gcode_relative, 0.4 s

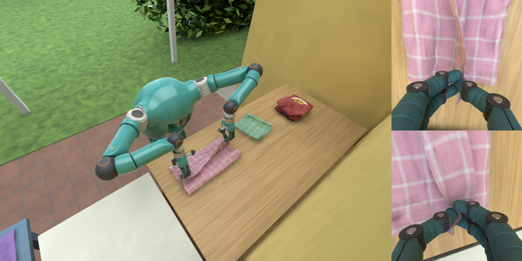R 436 -172 867, 29 -2 -96, 95 -9 29, 0, tips 0 -7 146, 12 3 147, -12 4 147. L 414 163 881, 13 -3 -99, -99 -1 -13, 0, tips 0 4 146, 12 -1 146, -12 -4 147. Base. Camera 811 -430 1763, -49 42 -76, 63 77 2

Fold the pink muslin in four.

T1 G91 G1 X-14.8 Y-0.3 Z-15.6 A-1.1 B0.4 C-0.5 S0.0
T2 G91 G1 X-16.7 Y0.1 Z-20.4 A0.1 B1.4 C0.0 S0.0
